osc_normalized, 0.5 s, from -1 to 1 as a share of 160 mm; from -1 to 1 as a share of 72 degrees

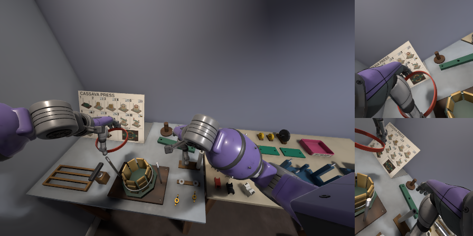R 410 -120 202, 1 0 -100, 100 0 1, 96, tips 15 -24 116, 21 118 117, 4 119 118, -13 119 114. L 505 134 237, 1 0 -100, -96 27 -1, 96, tips 15 16 120, 21 -112 120, 4 -112 122, -13 -108 121. Base. Camera 139 -24 605, 73 -22 -65, -29 -96 0

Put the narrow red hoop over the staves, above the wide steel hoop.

[0.000, 0.000, 0.000, 0.000, 0.000, 0.000, -1.00, 0.000, 0.000, 0.000, 0.000, 0.000, 0.000, 0.000, 0.000, 0.000, 0.000, 0.000, 0.000, -0.495, -0.329, -0.364, -0.005, 0.000, -0.094, -1.00, 0.000, 0.000, 0.000, 0.000, 0.000, 0.000, 0.000, 0.000, 0.000, 0.000, 0.000, 0.000, 0.000, 0.000, 0.000]
